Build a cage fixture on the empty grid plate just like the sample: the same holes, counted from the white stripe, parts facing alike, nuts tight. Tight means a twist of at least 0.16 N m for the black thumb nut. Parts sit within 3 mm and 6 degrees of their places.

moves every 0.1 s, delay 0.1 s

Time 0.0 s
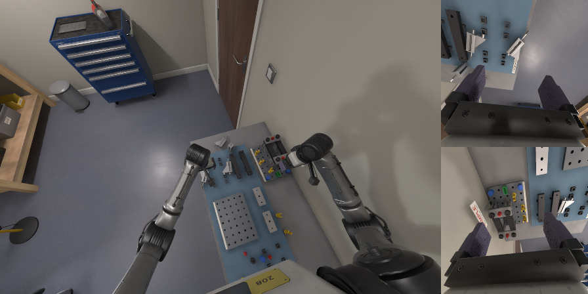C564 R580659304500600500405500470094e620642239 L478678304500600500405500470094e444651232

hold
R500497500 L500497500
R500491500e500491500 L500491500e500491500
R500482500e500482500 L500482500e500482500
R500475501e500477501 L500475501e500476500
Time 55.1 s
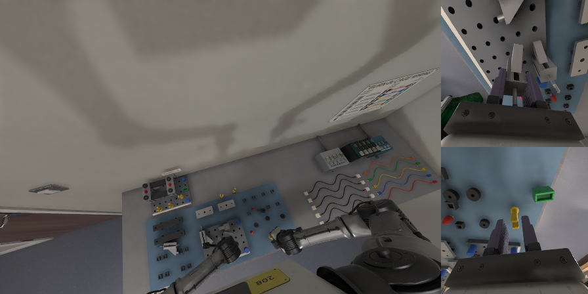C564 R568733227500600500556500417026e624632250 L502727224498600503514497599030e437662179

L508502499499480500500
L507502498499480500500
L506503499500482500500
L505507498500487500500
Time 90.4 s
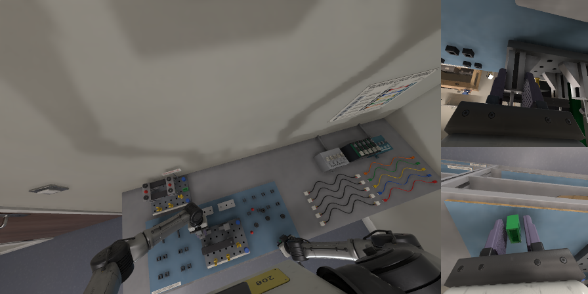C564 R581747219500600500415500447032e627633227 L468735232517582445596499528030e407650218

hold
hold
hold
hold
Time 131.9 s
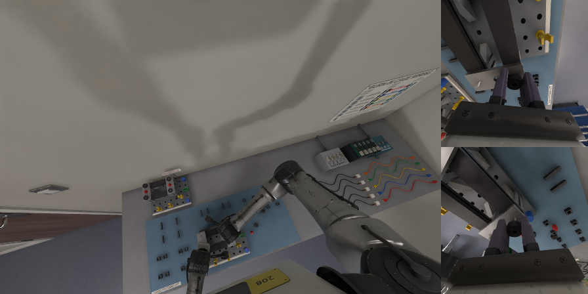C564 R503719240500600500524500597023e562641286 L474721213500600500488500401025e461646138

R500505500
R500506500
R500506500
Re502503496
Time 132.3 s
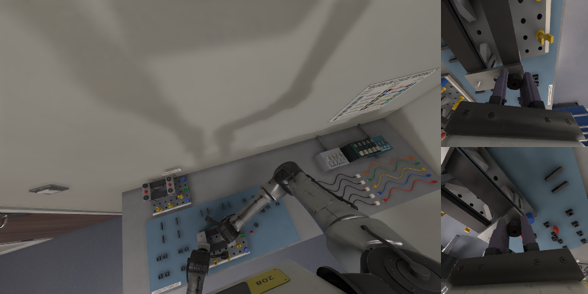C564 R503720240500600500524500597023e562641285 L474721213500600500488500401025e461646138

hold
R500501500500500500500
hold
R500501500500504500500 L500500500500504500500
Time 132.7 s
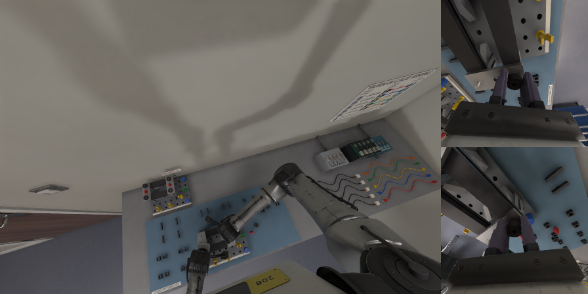C564 R503721240500600500524500597023e563642284 L474721213500600500488500401025e461646138

R500501500500522500500 L500500500500523500500
R500501500500543500500 L500500500500544500500e453510508
R500501500500554501500 L499501500500555500500
R501501501500556501500 L499501500500557499500
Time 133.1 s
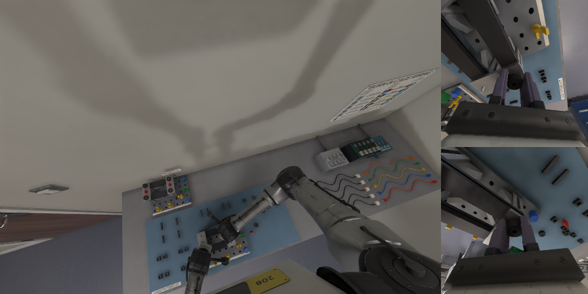C564 R503721240501600500543500590023e567645280 L474721213500600500467500405025e452648140

R501501501500556500500 L500501500500558499500
R500501501501557500500 L500501500500558500500e450507527
R500501500501557500500 L500501500500557500500
R501501501501557500500 L500501501500557499500
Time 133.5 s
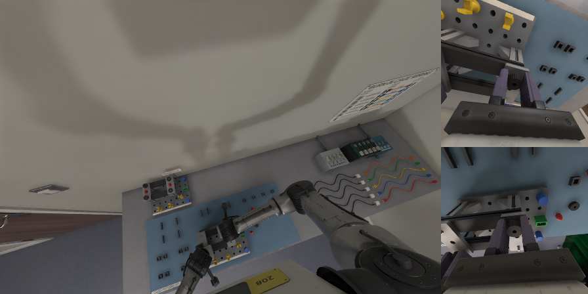C564 R503722240501600500597500523023e576651267 L474721213500600500405500470025e430651149

R501501501501557500500 L501501501500557499500
R501501501501557500500 L501501501500558499500
R501501500501556500500 L501501501500557499500
R501501500501556500500 L501501500500557499500
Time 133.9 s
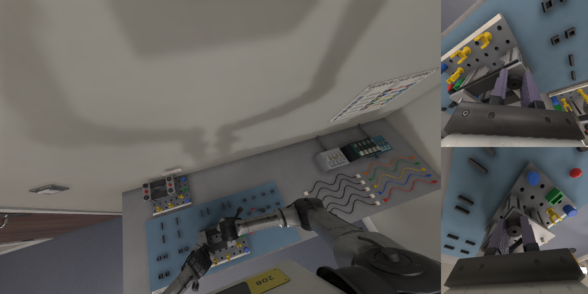C564 R503722240500600500584500445023e581656253 L474721213500600500413500549025e415652162

R501501500501557500500 L502501500500557500500
R501501500501557500500 L502501500500558500500e479499539
R501501500501557500500 L502501500500558499500
R501501500500556500500 L502501500499557499500
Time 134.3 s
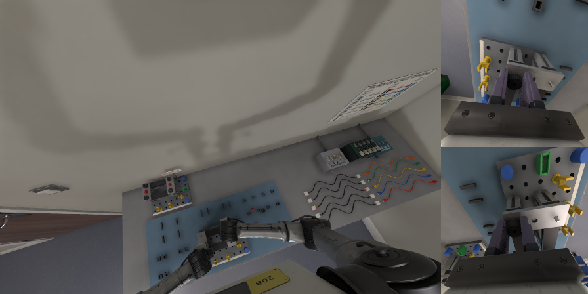C564 R503722240500600500518500402023e583659236 L474721213499600500478500597025e405652176

R501501500500557499500 L502501500499557499500
R501501500500557499500 L502501500500558499500
R500501500501556499500 L502501500500558499500
R500501499501556499500 L502501499500558500500
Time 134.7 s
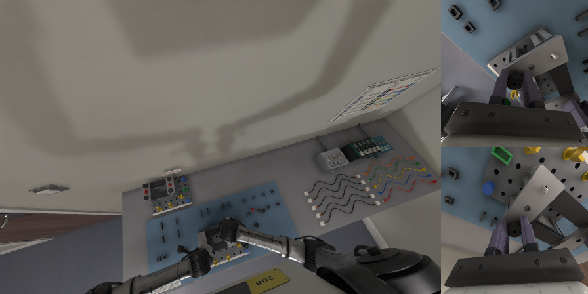C564 R503721240500600500441500419023e580660217 L474721213500600500557500582025e399650191

R500501500501556500500 L502501499500557500500
R500501499500553500500 L501501499500554500500
R500501499500534499500 L501501500499535500500
R500501499500513499500e495499493
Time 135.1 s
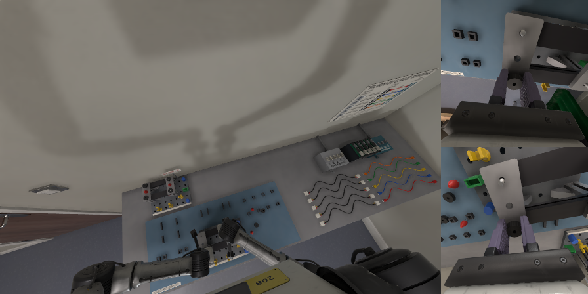C564 R503722240500600500401500484023e572658199 L474721213500600501599500516025e398647207

hold
L501501499500500500500
R500501499500499499510 L501501499500499500510
R500501499500495499508 L501501499500496500506
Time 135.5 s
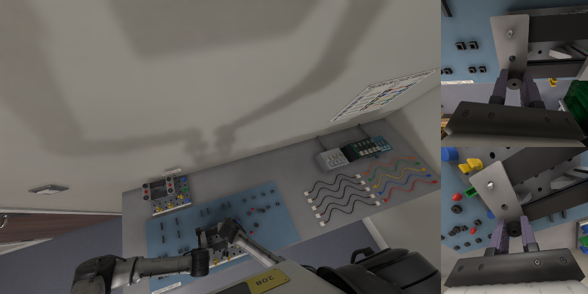C564 R503721240500600500400500497023e570658197 L474721213500600500600500504025e397647209

R500501500500490499500 L501501499500490500500
R500501500500480499500 L501501499500480500500
R500500500500469500500 L501500500500470499500
R500499501500458500500 L501499501500458500500
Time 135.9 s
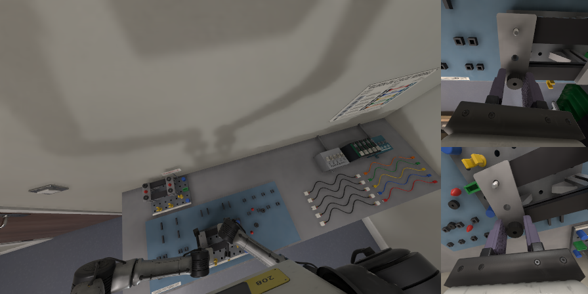C564 R503722240500600500402501483031e572658200 L474721213500600500598500517031e398647206

R500499501499450500500 L501500501500450500500
R500499500499445500500 L501500500500446500500
R500499500500444500500 L500500500500445500500
R500500500500445500500 L500500500500444500500
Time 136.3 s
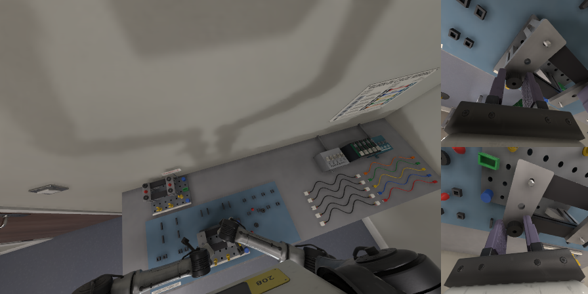C564 R503721240500600500434500425031e579660215 L474721213500600500566500575031e399650193

R500500500499445500500 L500500500500445500500e511504468
R500500501499445499500 L500500500500445500500
R499500501500445500500 L500500501500445500500
R500500500500445500500 L500500499500445501500
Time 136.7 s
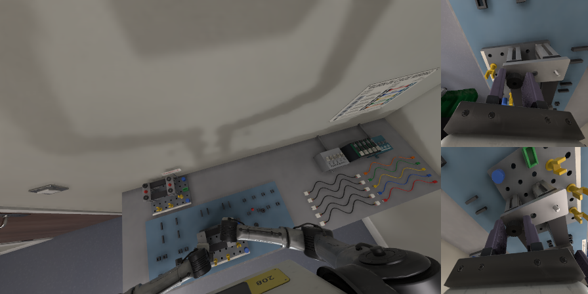C564 R503721240501600500508500400031e583660233 L474721213501600500493500600031e404651179

R501500500499444500500 L500500500500445501500
R500500500499445500500 L501500500500445500500
R499500500499445500500 L500500500500445500500
R500500500500445500500 L500500500500445500500
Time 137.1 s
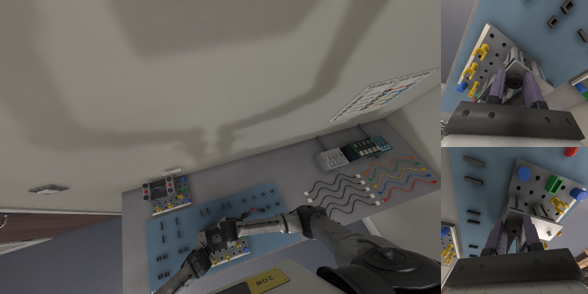C564 R503721240500600500577500436031e582657249 L474721213500600500424501565031e412652165

R500500501500445500500 L500500500500445500500e531498471
R500500500500445500500 L500500500500445501500
R499500500500445499500 L500500500500446501500
R500500499499445499500 L501500500500446500500
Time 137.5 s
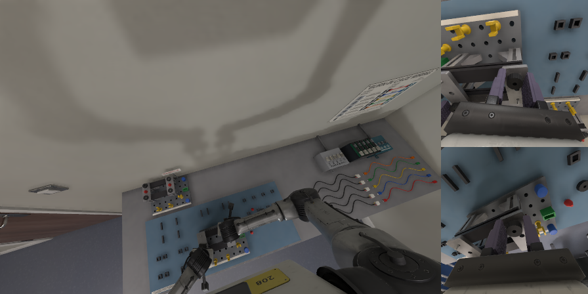C564 R503721240500600501599500510031e577652264 L474721213500600499400500491031e425652152

R500500500499445500500 L500500500500445500500
R500500500499445500500 L500500500500445501500e547492480
R500500500500447500469 L501500500500448501469
R500500501500463500500 L500500500500464501500
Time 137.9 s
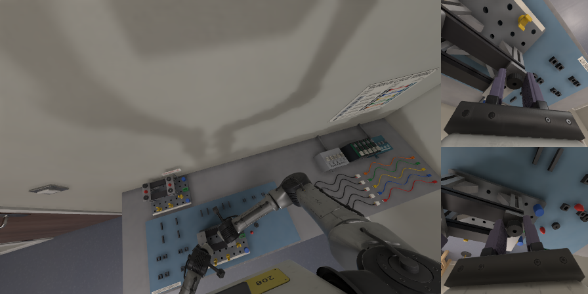C564 R503721240500600500562500578031e569646278 L474721213501600499437500423031e444649142

L500500500500484500500
R500500499499515500500 L500500500501515500500
R499499499500540500500 L500500501501540500500
R499500499500553500500 L500500501500553500500e448510518
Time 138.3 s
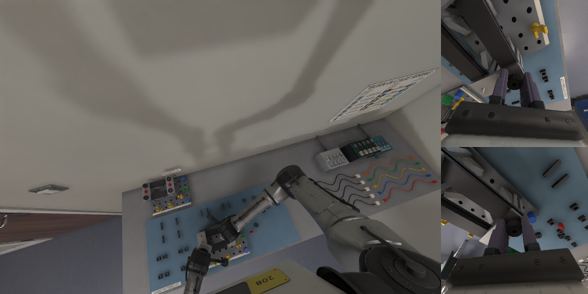C564 R503722240500600500541500591025e566644281 L474721213500600500457500410024e451648140

R500500500500555500500 L500500500500555500500
R500500500500556500500 L500500500500556499500
R500500500500556500500 L500500500500556499500
R500500500501555500500 L501500501500555500500
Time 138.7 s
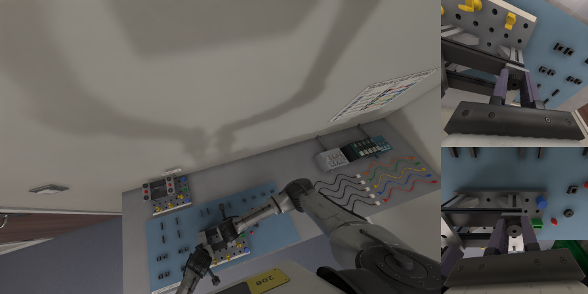C564 R503722240501600500589499546025e575650269 L474721213500600500410500456024e431651148

R500500500501555500500 L501500500500555500500
R500500501501555501500 L501501500500555499500e465502534
R500500501501555501500 L501501500500555499500
R501500501501555500500 L501501501500555499500
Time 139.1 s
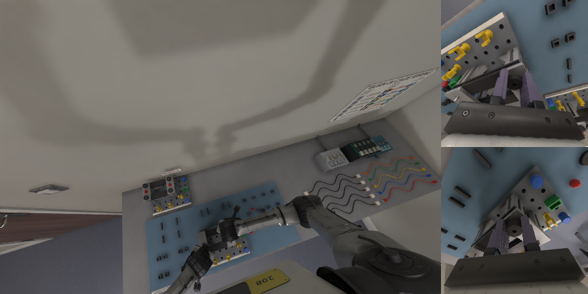C564 R503722240500600500591500459025e580655255 L474721213500600500409500542024e416652161

R501500500501555500500 L501500500500555499500
R501500500500555500500 L501500500500554499500
R500500500500555500500 L501500500500554500500
R500500500501555500500 L502500500500555500500
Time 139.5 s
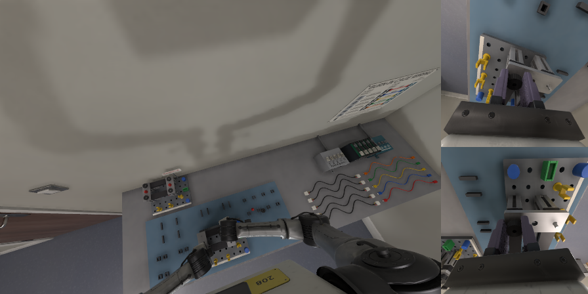C564 R503722240500600500535500406025e583659239 L474721213500600500466500594024e406652174

R500500500501555500500 L501501500500555500500
R500500500501555500500 L501501500499555499500
R500500500501555500500e490500459 L501501500499555499500
R500500500501555500500 L501501500500554500500
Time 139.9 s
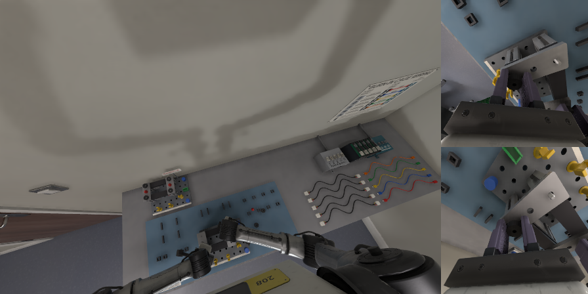C564 R503722240500600500457500410025e581660221 L474721213500600500544500590024e400650188

R500500500501555500500 L501501500500554500500
R500500500501555500500 L501501500500555499500e496492541
R500500500501551500500 L501501500500551499500
R501500500500533500500 L500501500500533500500
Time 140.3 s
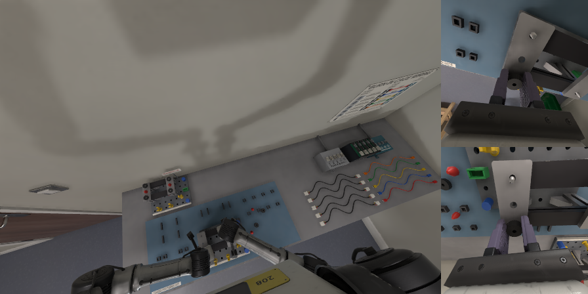C564 R503722240500600500405500467025e574659203 L474721213500600500595500533024e398648204

L500500500500513500500
hold
hold
R500500499500496499510 L501500500500496500510
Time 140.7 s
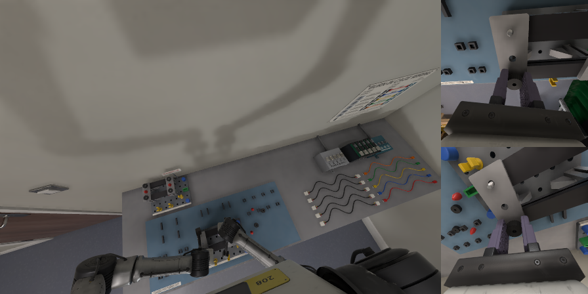C564 R503722240500600500400500496025e570658197 L474722213500600500600500503024e398646210

R500500499500491499506 L501500500500490500507
R500500500500481500500 L501500500500480500500
R500500500500470500500 L500500500500470500500
R500500500500458500500e518506536 L500500500500459500500
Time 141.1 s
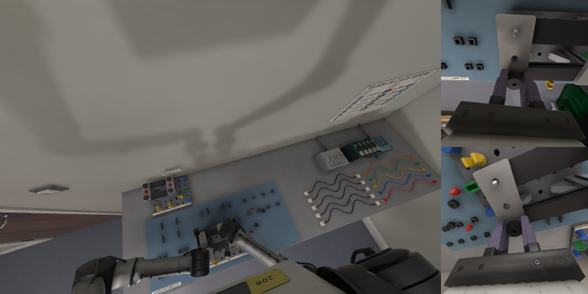C564 R503722240500600500402500482026e572658200 L474722213500600500598500518029e398647207

R500500500500450499500 L500500500500450500500
R501500501500446499500 L500500500500446500500
R500499500499444500500 L500500499500445500500
R500500500499444500500 L500500500500445500500
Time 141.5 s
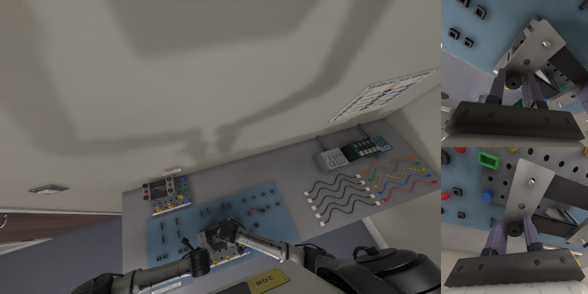C564 R503722240501600501434501425031e579660215 L474721213500600499566500575031e399650194

R500500500499445500500 L500500500500445500500
R500500500499445500500 L500500500500445501500
R499500500500445500500 L500500500500445501500
R500500500500445500500 L501500500500445500500
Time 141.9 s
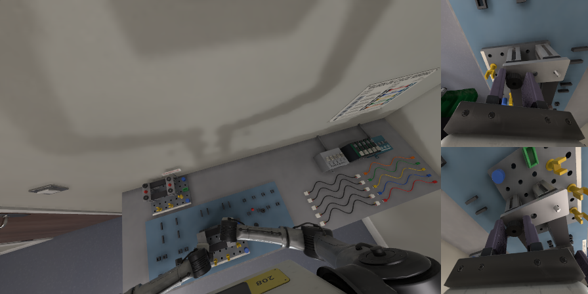C564 R503721240500600500509500400031e583659233 L474721213500600499492501600031e404652179

R500500500499445499500 L500500500500445500500
R500500501499445500500 L500500500500445500500e522501469
R500500501499445500500 L500500500500446501500
R501500500500445500500 L501500500500446501500
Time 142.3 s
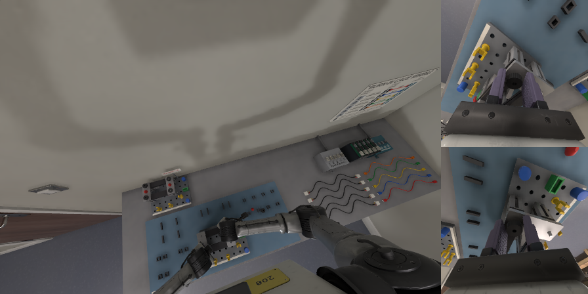C564 R503721240500600500577500436031e581657250 L474721213501600499424501564031e412652165

R500500499500445500500 L501500500500445500500
R500500499499445500500 L500500500500445500500
R499499500499445500500 L500500500500445501500e537496472
R500499501500445500500 L500500500500445501500
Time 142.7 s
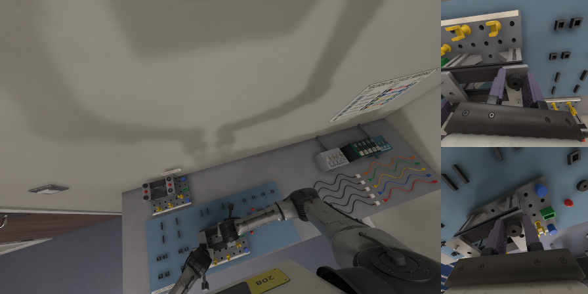C564 R503722240500600500599500511031e577652265 L474721213501600499400501491031e426652152

R500500501500445500500 L500500500500445501500
R500500500500445499500 L500500499500445500500
R499500500500448499469 L500500500500448500469e547491483
R500500500499463500500 L500500500500464501500
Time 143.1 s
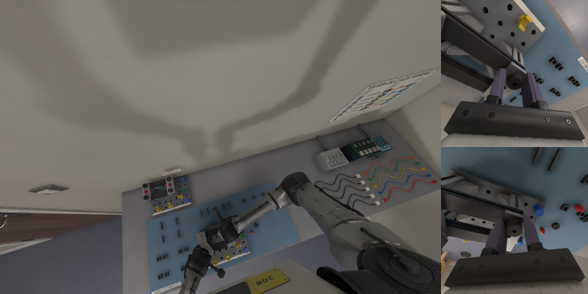C564 R503722240500600501562499579031e569646278 L474721213501600499437500422031e444649142

R500500500499484500500
R500500499500515500500 L500500501501515500500
R499500499500540500500 L500500501501540500500
R499500500500553500500 L500500500500553500500e449509518
